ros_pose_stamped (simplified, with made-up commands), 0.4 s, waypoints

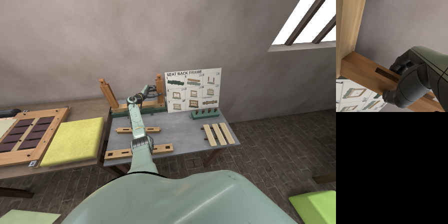R 701 -465 223, -37 -91 -17, 92 -38 2, 33, tips 19 30 149, 30 81 150, 8 81 150, -13 51 68. Base. Head -40 50. Camera 88 -49 833, 49 -41 -77, -64 -77 0
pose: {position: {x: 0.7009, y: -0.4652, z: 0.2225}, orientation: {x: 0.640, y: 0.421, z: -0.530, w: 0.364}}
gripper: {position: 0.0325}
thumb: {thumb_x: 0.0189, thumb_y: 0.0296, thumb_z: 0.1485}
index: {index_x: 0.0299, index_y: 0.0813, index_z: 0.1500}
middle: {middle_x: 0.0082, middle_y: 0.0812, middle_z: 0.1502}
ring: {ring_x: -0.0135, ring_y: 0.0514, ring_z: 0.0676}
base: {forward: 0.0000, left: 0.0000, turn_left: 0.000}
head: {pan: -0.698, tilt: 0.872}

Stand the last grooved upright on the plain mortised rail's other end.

pose: {position: {x: 0.7006, y: -0.4657, z: 0.2196}, orientation: {x: 0.639, y: 0.423, z: -0.530, w: 0.361}}
gripper: {position: 0.0348}
thumb: {thumb_x: 0.0190, thumb_y: 0.0285, thumb_z: 0.1486}
index: {index_x: 0.0300, index_y: 0.0823, index_z: 0.1500}
middle: {middle_x: 0.0083, middle_y: 0.0823, middle_z: 0.1503}
ring: {ring_x: -0.0134, ring_y: 0.0512, ring_z: 0.0673}
base: {forward: 0.0002, left: 0.0000, turn_left: 0.000}
head: {pan: -0.696, tilt: 0.872}
